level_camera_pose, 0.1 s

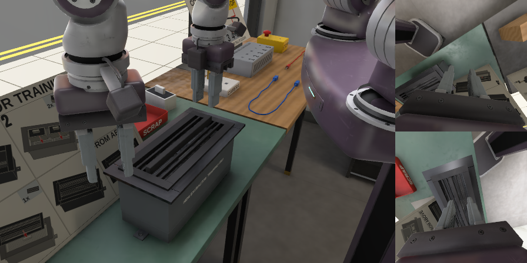R 30 320 659, 2 100 0, 80 -1 -59, 30. L -104 277 355, 0 100 0, -95 0 -32, 34. Base. Camera 549, 2 52 85, 100 -4 0
R508580415502600500580499441030 L474569339500600500405500468034 B500500500

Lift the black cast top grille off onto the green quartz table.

R505584417501600500586499449030 L468571342499600500402499479034
